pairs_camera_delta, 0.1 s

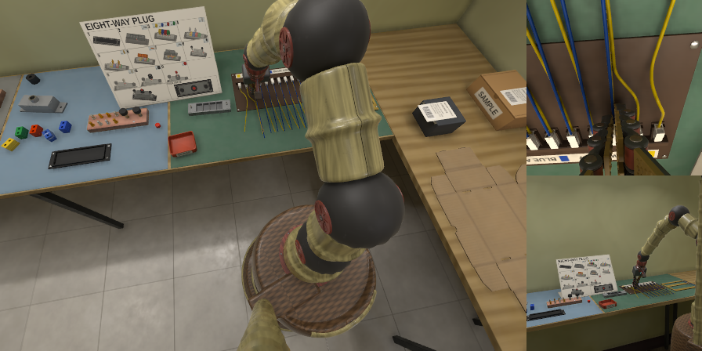R -36 -357 942, -7 -4 100, -99 14 -7, 1. Base. Camera 736, 0 -42 -91

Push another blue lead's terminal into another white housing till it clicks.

position x=+0 y=-1 z=+3 rotation rx=+0.3 ry=-0.1 rz=+0.1 grip=-1 | base forward=+0 left=+0 turn_left=+0.0
